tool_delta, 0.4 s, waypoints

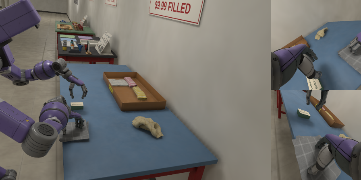R -269 676 1006, 0 100 0, 51 0 86, 79, tips 15 -2 124, 21 91 125, 4 94 125, -13 92 122. L -291 582 1227, 8 99 -13, -99 7 -12, 45, tips 15 -17 124, 21 -77 125, 4 -77 126, -13 -78 122. Base. Camera 694, 5 37 93, 99 -12 0

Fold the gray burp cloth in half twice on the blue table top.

R500500495500500500491t500508501i500495500m500498500r500496500 L523503516496503513496t500497500i500501500m500502500r500502500
